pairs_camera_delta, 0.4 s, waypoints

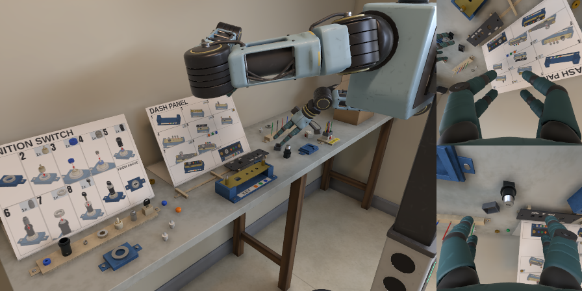R 285 -46 1308, -47 58 66, -59 35 -72, 112, tips 19 -66 131, 19 66 131, -19 66 131, -19 -66 131. L 6 -192 1064, -9 52 85, -99 6 -14, 39, tips 19 28 131, 19 -28 131, -19 -28 131, -19 28 131. Base. Camera 1454, 1 -90 -44

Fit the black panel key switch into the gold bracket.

R: position x=+2 y=+40 z=+20 grip=-31 thumb thumb_x=+0 thumb_y=+19 thumb_z=+0 index index_x=+0 index_y=-19 index_z=+0 middle middle_x=+0 middle_y=-19 middle_z=+0 ring ring_x=+0 ring_y=+19 ring_z=+0 | L: position x=+0 y=+0 z=+0 grip=+1 index index_x=+0 index_y=+0 index_z=+0 middle middle_x=+0 middle_y=+0 middle_z=+0 ring ring_x=+0 ring_y=+1 ring_z=+0 | base forward=+0 left=-1 turn_left=+0.0
